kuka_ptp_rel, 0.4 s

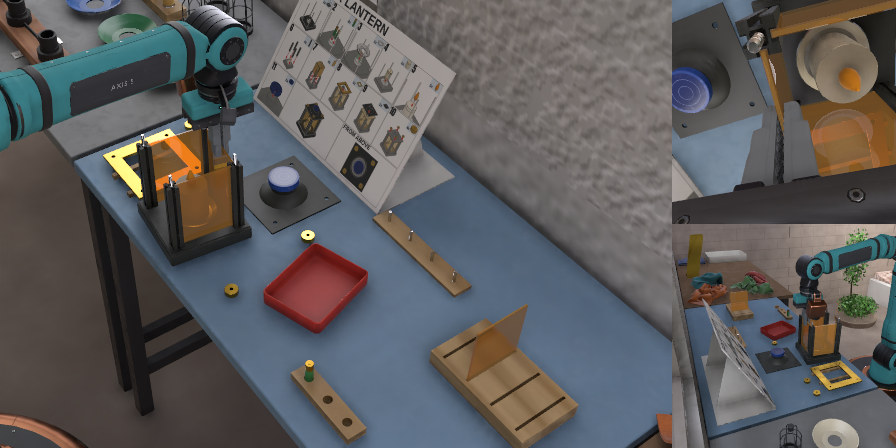R joints 16 0 98 0 82 -76, 631 -162 985, 0 0 -100, -87 49 0, 3. Base. Camera -427 -956 2105, 63 33 -70, 50 -86 4

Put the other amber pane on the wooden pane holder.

PTP_REL {A1 0.00, A2 -0.03, A3 -4.09, A4 0.01, A5 4.17, A6 0.01}
GRIP(0.0)
